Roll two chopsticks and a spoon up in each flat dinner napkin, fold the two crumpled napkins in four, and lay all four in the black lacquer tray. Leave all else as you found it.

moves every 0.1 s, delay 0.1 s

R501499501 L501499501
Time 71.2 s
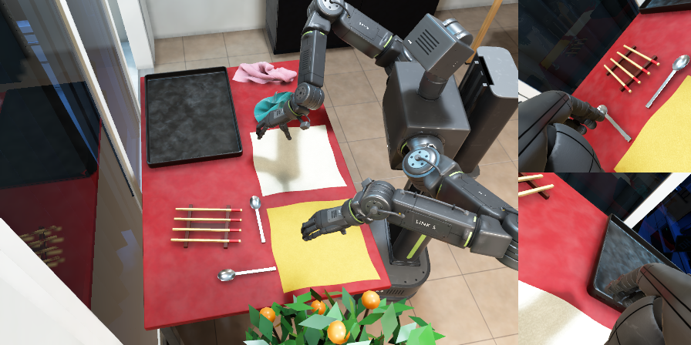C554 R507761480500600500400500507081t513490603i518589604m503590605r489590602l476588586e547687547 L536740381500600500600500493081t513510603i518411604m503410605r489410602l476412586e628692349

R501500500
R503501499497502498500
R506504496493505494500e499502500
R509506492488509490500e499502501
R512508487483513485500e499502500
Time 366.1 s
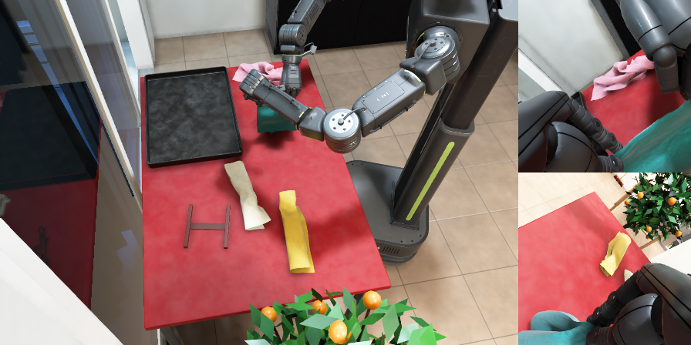C554 R521746509486599498514500401000t512529606i520540605m507543607r491536547l482535543e561687594 L496746505513599505519503402000t512471605i520459605m504461606r492464547l482465543e548699432

L501499501
hold
hold
R501497502500499499500 L504501502500498496500
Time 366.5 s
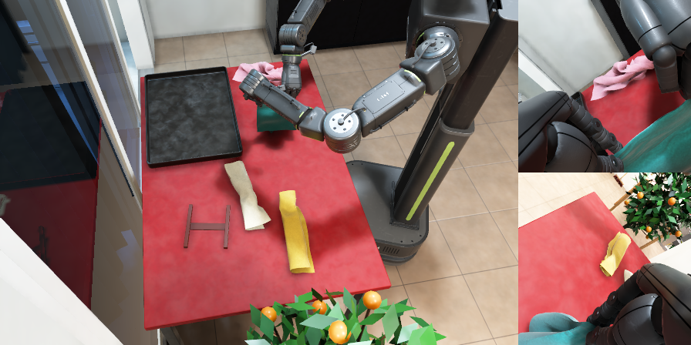C554 R521746509486599498514500401000t512529606i520540605m507543607r491536547l482535543e561687594 L495746505513599505519503402000t512471605i520459605m504461606r492464547l482465543e548699432

R502495504499498498500 L507503503501497493500
R502493505499497497500 L509505504502495489500
R502493506499497496500 L510506504503494488500
R502492506499496496500 L510506504503494487500
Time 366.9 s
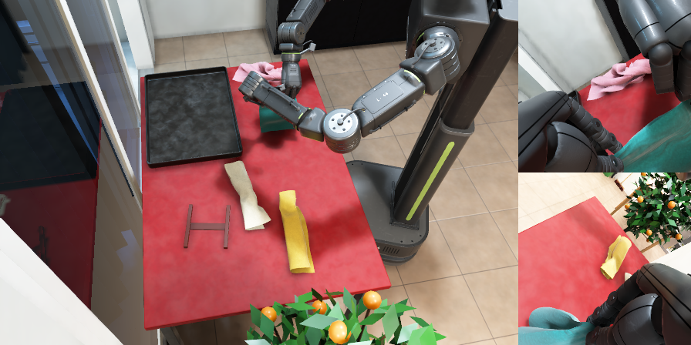C554 R522744510489599497516499401000t512529606i520540605m507543607r491536547l482535543e562688594 L498747506523597508524502403000t512471605i520459605m504461606r492464547l482465543e548701433

R503492506500496496500 L511507504503494487500
R503492506500496496500 L511507504503494487500
R503492506500496496500 L511507504503494488500
R502492506499497496500 L511506504504494488500
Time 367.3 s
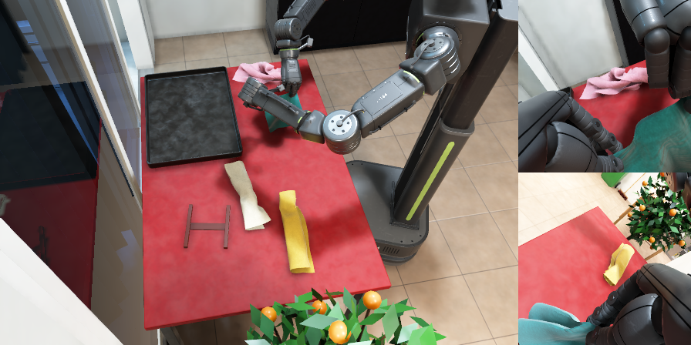C554 R522741512494600496521498402000t512529606i520540605m507543607r491536547l482535543e562688595 L502750507537592514531502405000t512471605i520459605m504461606r492464547l482465543e549703433

R502492506499496496500 L510507503504494488500
R502492506499496496500 L510507503505494488500
R502491506500496496500 L511507504505494488500
R503492506500496497500 L511507504505494488500
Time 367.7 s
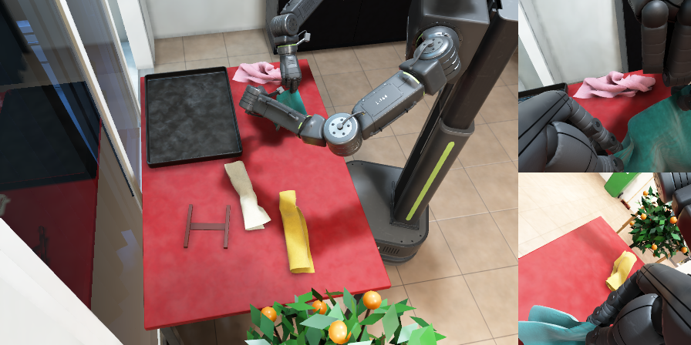C554 R523739514499600495525496403000t512529606i520540605m507543607r491536547l482535543e562688595 L505752509549584522538502407000t513471605i520459605m504461606r492464547l482465543e550706433

R503492506500496497500 L511507504505494488500
R503492506500497497500 L511507503505494488500
R502492506500497496500 L511507503505494488500
R502493505500497496500 L511507503505494488500
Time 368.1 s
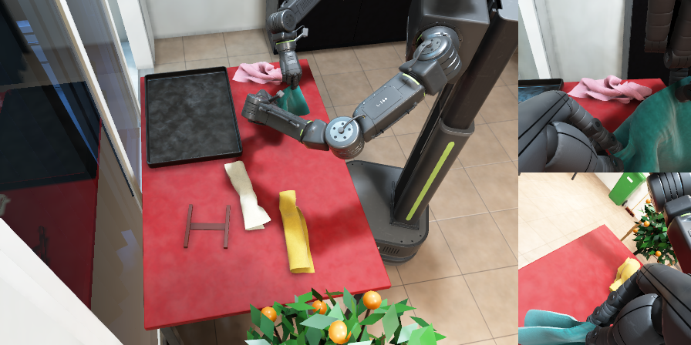C554 R524736516503600495529494404000t512529606i520540605m507543607r491536547l482535543e562687595 L509754510559575530545501411000t513471605i520459605m504461606r492464547l482465543e552709433

R502494505500497497500 L511507503505494489500
R502495504500497498500 L509505503505495491500
R502496503 L508504502504496493500
R502497502500499499500 L505502502
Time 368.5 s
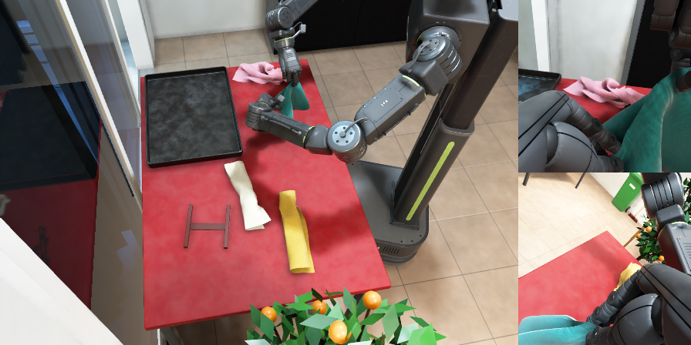C554 R524735517507600495532494405000t512529606i520540605m507543607r491536547l482535543e562687594 L512756511565566538550500414000t513471605i520459605m504461606r492464547l482465543e554712433

L503501501501499498500
hold
hold
hold
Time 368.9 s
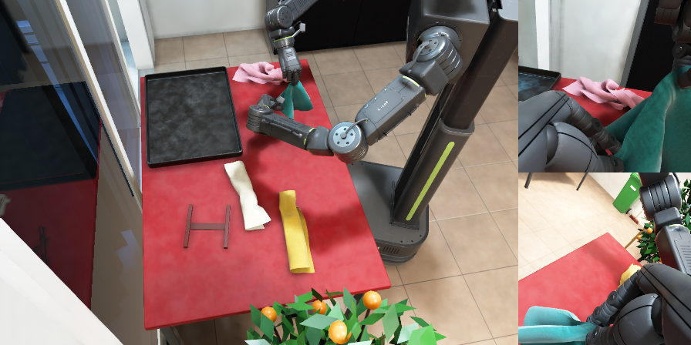C554 R524735517507600495532493405000t512529606i520540605m507543607r491536547l482535543e561687594 L513757511566564539551500414000t513471605i520459605m504461606r492464547l482465543e555713433

hold
hold
hold
hold
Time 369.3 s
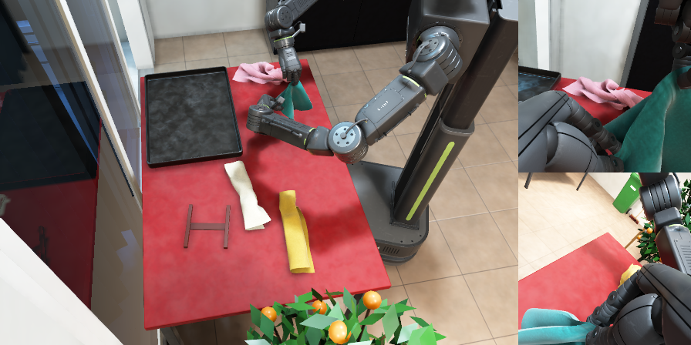C554 R524735517507600495532493405000t512529606i520540605m507543607r491536547l482535543e561687594 L513757511566564539551500414000t513471605i520459605m504461606r492464547l482465543e555713433

hold
hold
hold
hold
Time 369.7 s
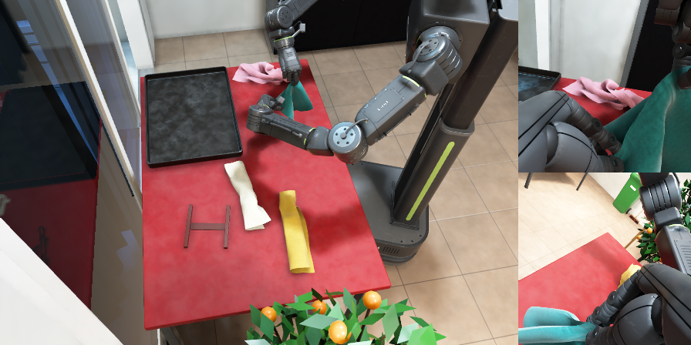C554 R524735517507600495532493405000t512529606i520540605m507543607r491536547l482535543e561687594 L512757511566564539551500414000t513471605i520459605m504461606r492464547l482465543e555713433

hold
hold
hold
hold
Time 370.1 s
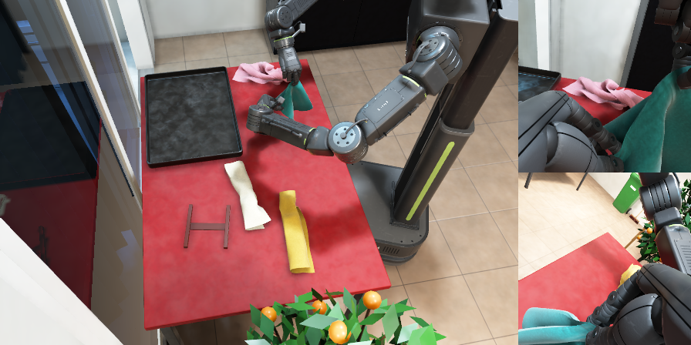C554 R524735517507600495532493405000t512529606i520540605m507543607r491536547l482535543e561687594 L512757511566564539551500414000t513471605i520459605m504461606r492464547l482465543e555713433

hold
hold
L502499501m501506497
L503499502t500494498i500496501m501498499r500500501l500500501
L503498502t500507499i501485501m502484500r500501503l500501503
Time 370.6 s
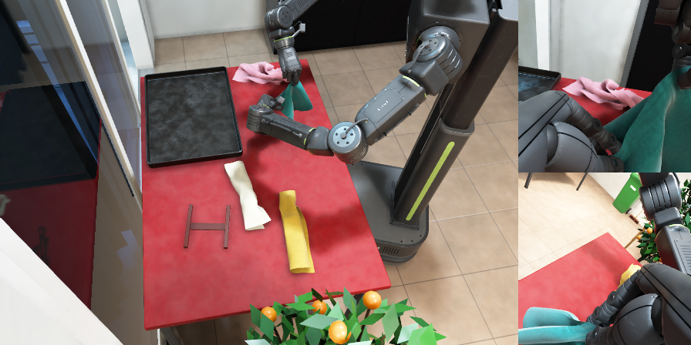C554 R524735517507600495532493405000t512529606i520540605m507543607r491536547l482535543e561687594 L513757511566564539551500414000t513471605i520459605m505460606r492464547l482465543e555713433

L503498502t499514499i500478500m500478499r500501505l500501504
Lt500515500i500482499m500480500r500501504
L502499501i499489499
L502499501m500496500r500500502l500500501
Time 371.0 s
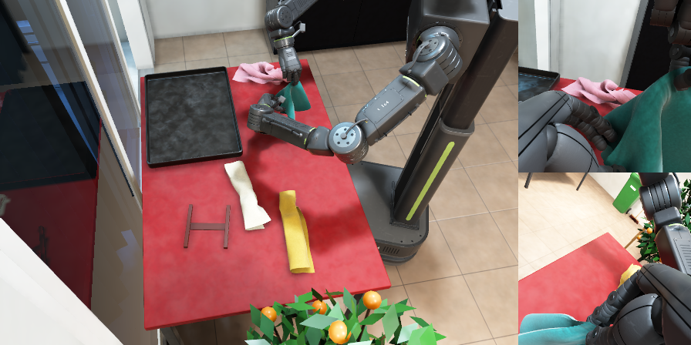C554 R524734517507600495532493405000t512529606i520540605m507543607r491536547l482535543e561687594 L513756511566564539551500414032t513483605i520439606m505438605r492465552l482466547e555713433

Lt500501500l500500501
L502498501r500501503l501501503
hold
hold
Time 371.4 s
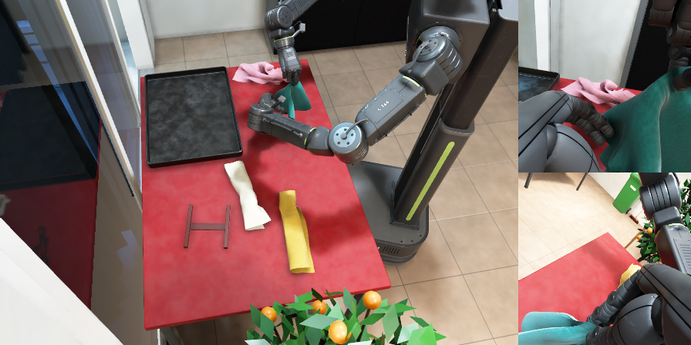C554 R524734517507600495532493405000t512529606i520540605m507543607r491536547l482535543e561687594 L513756512566564539551500414036t513485605i520436605m505436605r492466555l482467549e555713433

hold
hold
hold
hold
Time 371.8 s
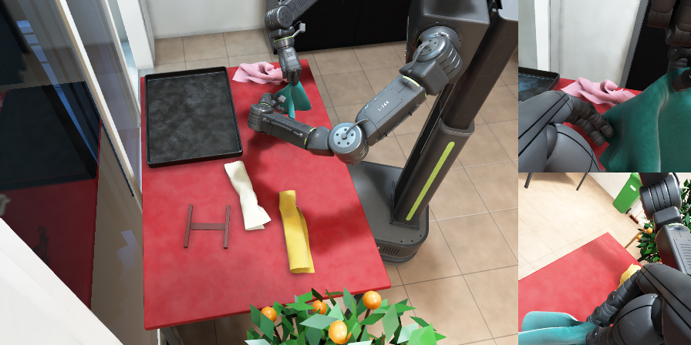C554 R524734517507600495532493405000t512529606i520540605m507543607r491536547l482535543e561687594 L513756512566564539551500414036t513485605i520436605m505436605r492467555l482467550e555713433

hold
hold
hold
hold
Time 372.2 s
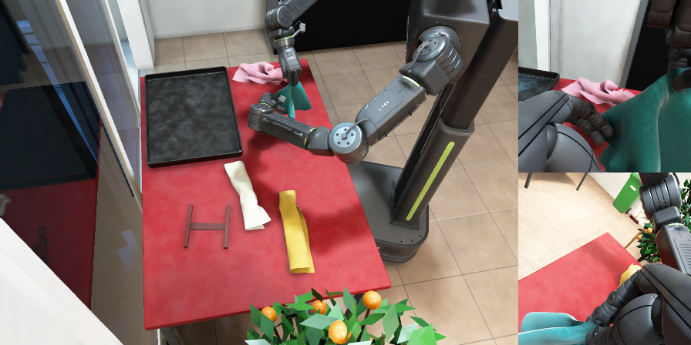C554 R524734517507600495532493405000t512529606i520540605m507543607r491536547l482535543e561687594 L513756512566564539551500414036t513485605i520436605m505436605r492467555l482467550e555713433

L503499501t500501500i500499500m500499500
L504499502t500507500i500493500m500493500
L505500503t500513500i500488500m500488500
L506499503t500513500i500487500m500487500e499497499
L506499503t500509500
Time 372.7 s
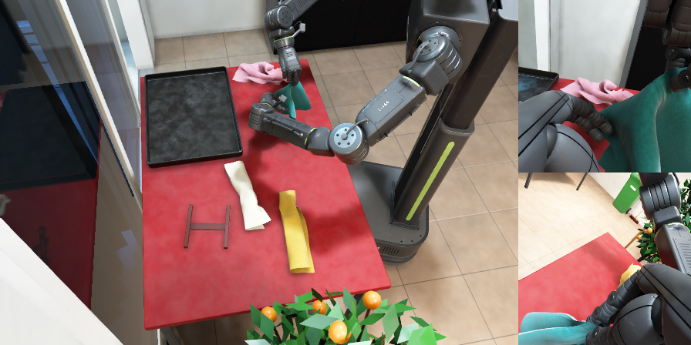C554 R524734517507600495532493405000t512529606i520540605m507543607r491536547l482535543e561687594 L514756512566564539551500414054t513494605i520427606m505427605r492467555l482467550e555713432

L507499503
L507499504
L507499504
L506499503
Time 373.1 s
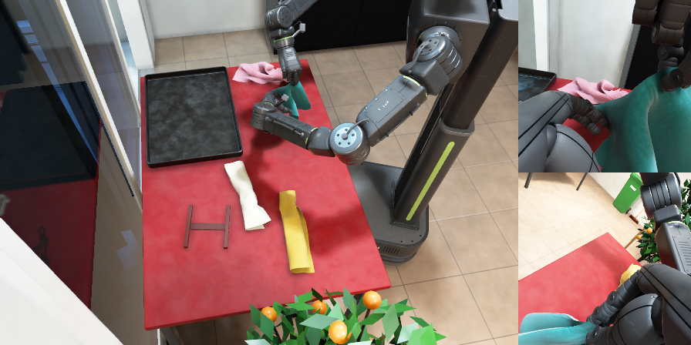C554 R524734517507600495532493405000t512529606i520540605m507543607r491536547l482535543e561687594 L516756513566564539551500414066t513500605i520422605m505422605r492467555l482467550e555712431

L505499502
L505499502
L505499502
L505499502
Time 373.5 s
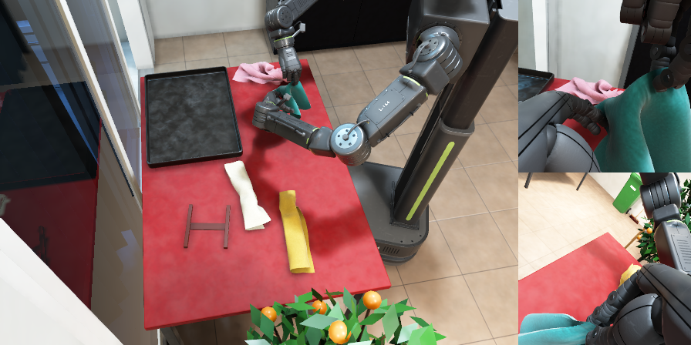C554 R524734517507600495532493405000t512529606i520540605m507543607r491536547l482535543e561687594 L518756514566564539551500414066t513500605i520422605m505422605r492467555l482467550e556712431

L504499502
L504499502
L503499502
hold
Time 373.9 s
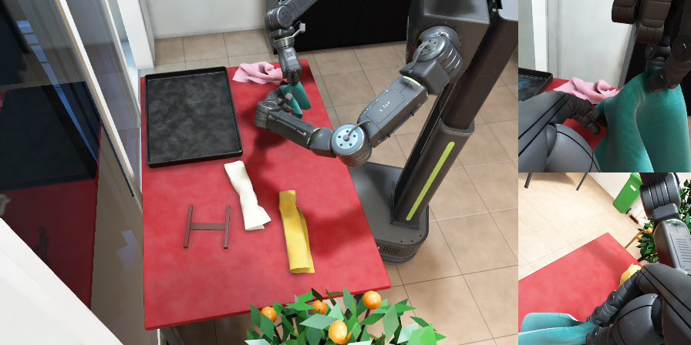C554 R524734517507600495532493405000t512529606i520540605m507543607r491536547l482535543e561687594 L519756514566564539551500414066t513500605i520422605m505422605r492467555l482467550e556712430

hold
hold
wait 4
Lt500498500i500502500m500503500
Lt500496500i500504500m500505500
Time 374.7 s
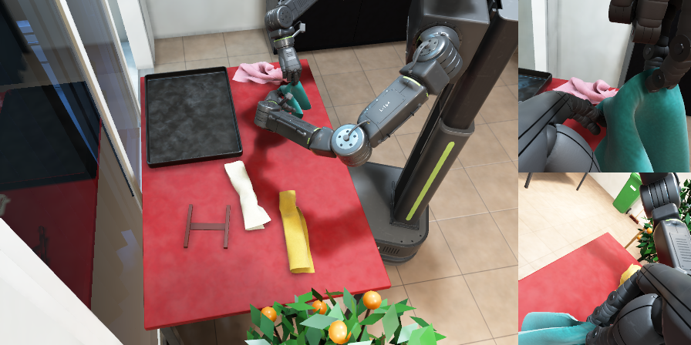C554 R524734517507600495532493405000t512529606i520540605m507543607r491536547l482535543e561687594 L519756514566564539551500414065t513500605i520422605m505422605r492467555l482467550e556712430

Li500504500
L502499501t500496500i500504500m500505500
Lt500496500i500504500m500505500
Li500504500m500505500
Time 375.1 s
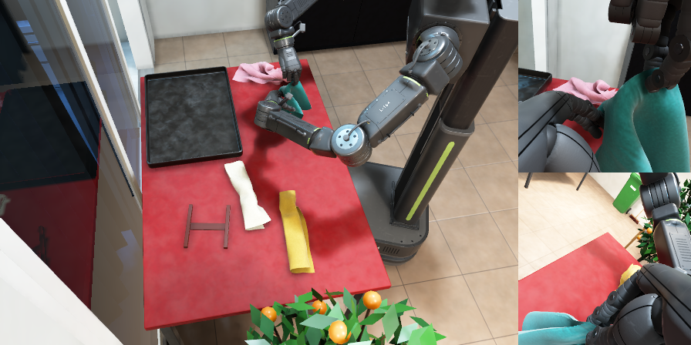C554 R524734517507600495532493405000t512529606i520540605m507543607r491536547l482535543e561687594 L519756514566564539551500414054t513495605i520427605m505429605r492467555l482467550e556712430

Lt500496500i500504500m500505500
Li500504500m500505500
Lt500496500i500505500m500505500
Lt500496500i500505500m500505500
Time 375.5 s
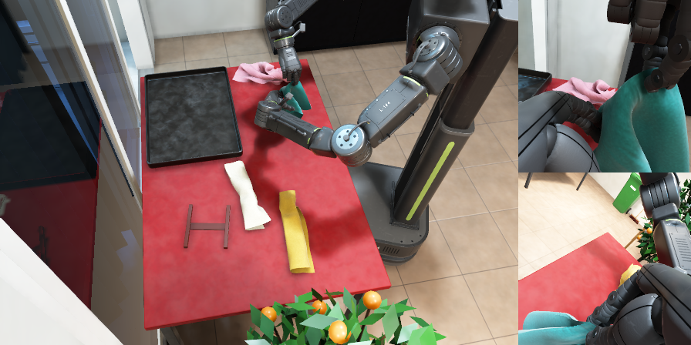C554 R524734517507600495532493405000t512529606i520540605m507543607r491536547l482535543e561687594 L519756514566564539551500414045t513491605i520433605m505435605r492467555l482467550e556712430

Lt500496500i500505500m500505500
Lt500496500i500505500m500505500
Lt500496500i500505500m500505500
Lt500495500i500505500m500505500
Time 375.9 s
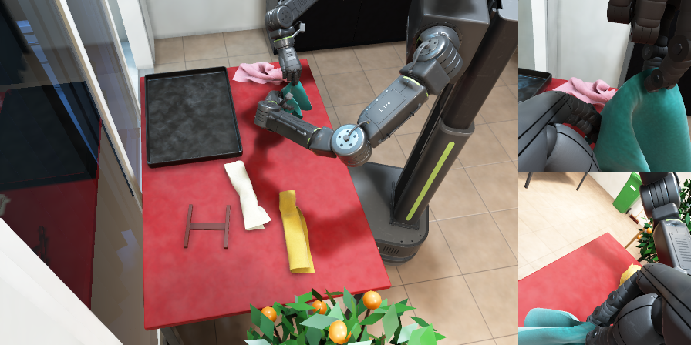C554 R524734517507600495532493405000t512529606i520540605m507543607r491536547l482535543e561687594 L519756514566564539551500414034t513486605i520439605m505441605r492467555l482467550e556712430

Lt500495500i500506500m500505500
Lt500495500i500506500m500505500
Lt500494500i500506500m500505500
Lt500494500i500506500m500506500
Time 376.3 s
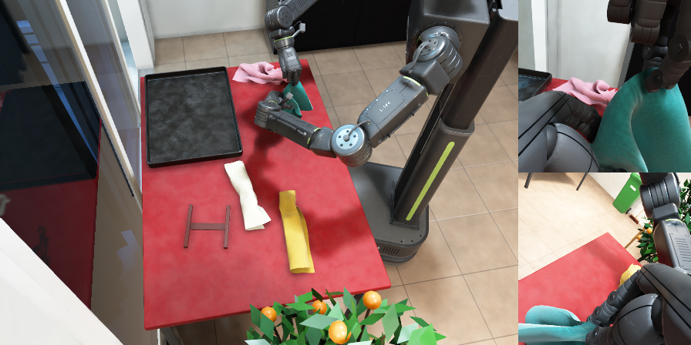C554 R524734517507600495532493405000t512529606i520540605m507543607r491536547l482535543e561687594 L519756514566564539551500414021t513481605i520446606m505447606r492467555l482467550e556712430

Lt500494500i500506500m500506500
Lt500494500i500506500m500506500
Lt500494500i500506500m500506500
Lt500494500i500507500m500506500
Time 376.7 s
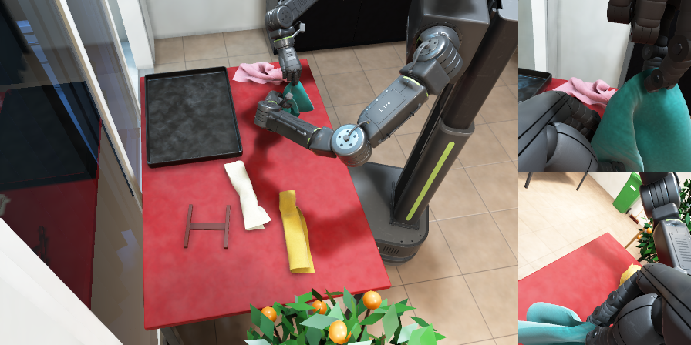C554 R524734517507600495532493405000t512529606i520540605m507543607r491536547l482535543e561687594 L519756514566564539551500414008t513474605i520453606m505454606r492467555l482467550e556712430

Lt500493499i500507499m500506499
Lt500492499i500507498m500507499
Lt500492499i500506498
Lt500493498i499504499m500504498
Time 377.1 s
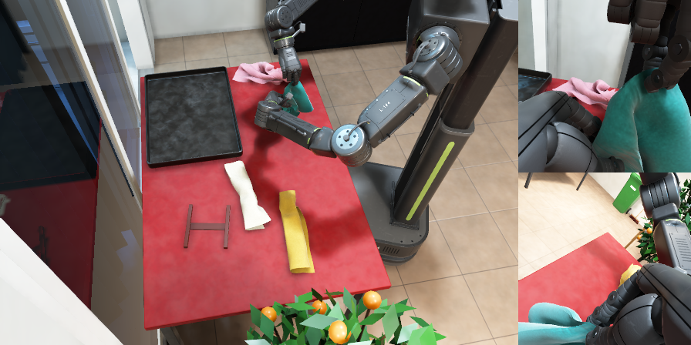C554 R524734517507600495532493405000t512529606i520540605m507543607r491536547l482535543e561687594 L519756514566564539551500414002t513473606i521458606m506458607r492467555l482467550e556712430

Lt501487496i497506498m499506496r500499498l500500499
Lt501483494i496508497m498508495r500500497l500500498
Lt501483495l501500498
Li498508497m499508496r500500498l501500498
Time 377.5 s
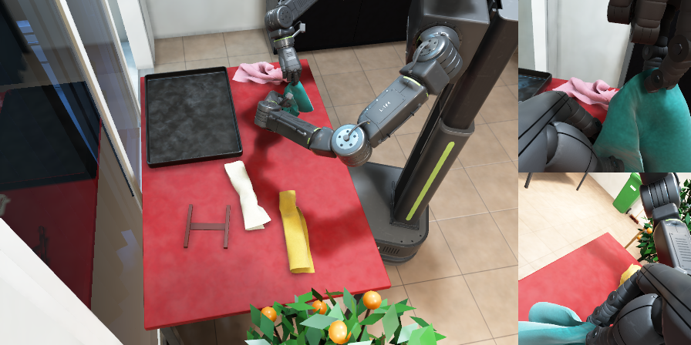C554 R524734517507600495532493405000t512529606i520540605m507543607r491536547l482535543e561687594 L519756514566564539551500414001t512472606i520458606m504458606r492466553l482467548e556712430

Lr500500498l501500498
Lr500500498l500500498
Lr500500498l500500498
L502499501r500500498l500500498
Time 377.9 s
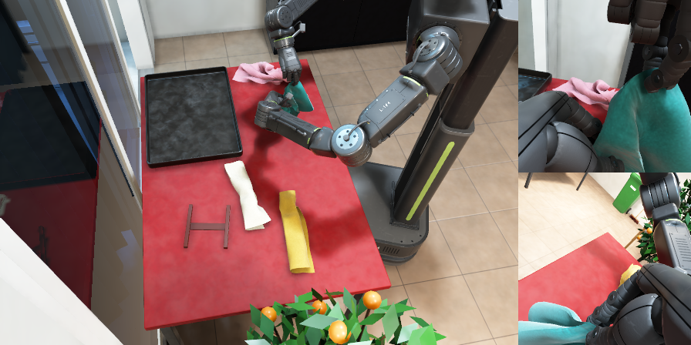C554 R524734517507600495532493405000t512529606i520540605m507543607r491536547l482535543e561687594 L519756514566564539551500414001t513472606i521458605m504458606r492466551l483467546e556712430

Lr500500498
Lr500499498l500499498
hold
L502499501
Lr499499499l500499499
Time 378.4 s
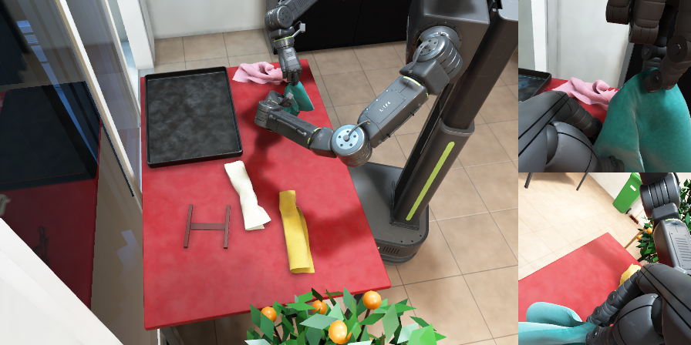C554 R524734517507600495532493405000t512529606i520540605m507543607r491536547l482535543e561687594 L519756514566564539551500414001t513472606i521458605m504458606r491465548l482466543e556712430

hold
hold
Lr500499499l500499500
L502499501
hold
hold
hold
hold
hold
L502499501
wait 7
R501500503500501501500 L496499503498502503500
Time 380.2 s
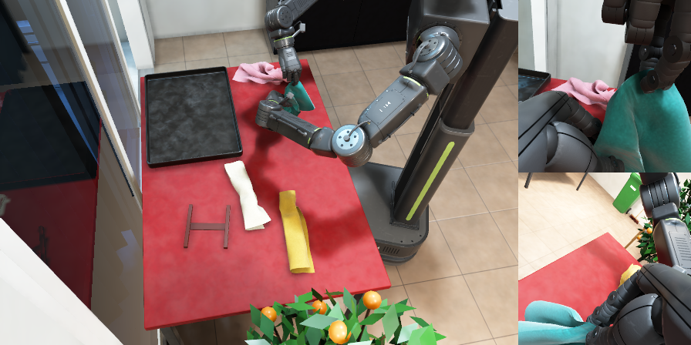C554 R524734517507600495532493405000t512529606i520540605m507543607r491536547l482535543e561687594 L520756515566564539551500414001t513472606i521458605m504458606r492464547l482465543e557712430

R500501505500502503500e501498505 L491498504497503506500
R499503507500503504500e502497508 L486497505495505509500
R498504509500503505500 L483497505494505510500
R498505510500503505500 L483497506494506511500
